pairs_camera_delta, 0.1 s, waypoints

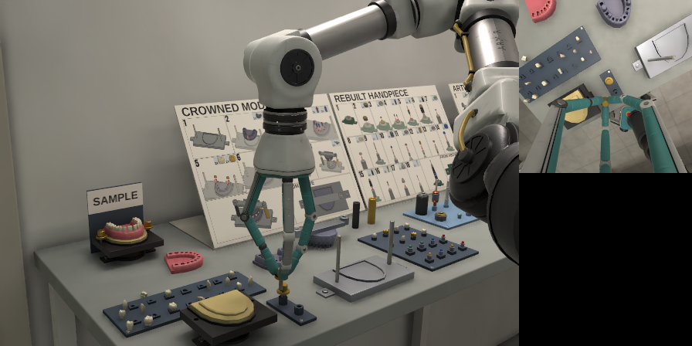R 32 139 809, -1 97 25, 92 11 -39, 8, tips 0 -10 199, 9 5 199, -10 6 199. Base. Camera 417, 1 -97 -25

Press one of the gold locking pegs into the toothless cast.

position x=-42 y=+10 z=-8 rotation rx=+0.0 ry=+0.1 rz=+0.0 grip=-8 thumb thumb_x=+0 thumb_y=+9 thumb_z=-3 index index_x=-13 index_y=-6 index_z=-5 middle middle_x=+12 middle_y=-7 middle_z=-5 | base forward=+0 left=+0 turn_left=+0.0
